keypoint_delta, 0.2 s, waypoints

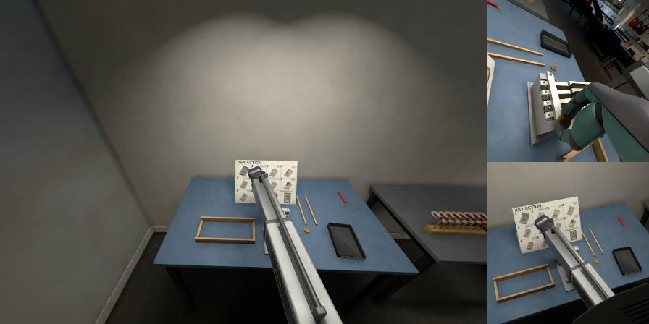R 145 759 651, -5 100 5, 69 7 -72, 20, tips 15 29 122, 24 63 123, 6 64 122, -9 30 75, -17 31 65. Base. Camera 872, 0 56 83, 100 0 0

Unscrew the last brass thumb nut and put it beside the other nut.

R503500503500501477489499511t501515495i498492498m500492497r500499497l501499496 B500500500
